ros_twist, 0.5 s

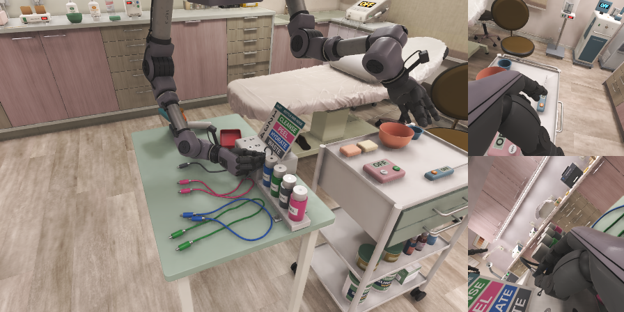R 376 -139 92, 48 88 1, 87 -48 3, 6, tips 18 39 124, 22 61 127, 5 58 128, -12 43 55, -28 40 51. L 698 175 263, 70 -7 -71, 15 -96 25, 96, tips 15 12 123, 26 -105 124, 5 -106 125, -16 -106 122, -40 -102 103. Base. Camera 947 -662 623, -67 49 -57, 59 81 0

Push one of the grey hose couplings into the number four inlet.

right_twist: {linear: {x: -0.005, y: 0.002, z: -0.004}, angular: {x: 0.00, y: 0.00, z: 0.00}}
right_gripper: {position: 0.000}
right_thumb: {thumb_x: 0.000, thumb_y: 0.000, thumb_z: 0.000}
right_index: {index_x: 0.000, index_y: 0.000, index_z: 0.000}
right_middle: {middle_x: 0.000, middle_y: -0.002, middle_z: -0.001}
right_ring: {ring_x: 0.000, ring_y: 0.000, ring_z: 0.000}
right_little: {little_x: 0.000, little_y: 0.000, little_z: 0.000}
left_twist: {linear: {x: 0.000, y: 0.000, z: 0.000}, angular: {x: 0.00, y: 0.00, z: 0.00}}
left_gripper: {position: 0.096}
left_thumb: {thumb_x: 0.000, thumb_y: 0.000, thumb_z: 0.000}
left_index: {index_x: 0.000, index_y: 0.000, index_z: 0.000}
left_middle: {middle_x: 0.000, middle_y: 0.000, middle_z: 0.000}
left_ring: {ring_x: 0.000, ring_y: 0.000, ring_z: 0.000}
left_little: {little_x: 0.000, little_y: 0.000, little_z: 0.000}
cmd_vel: {linear: {x: 0.000, y: 0.000}, angular: {z: 0.000}}
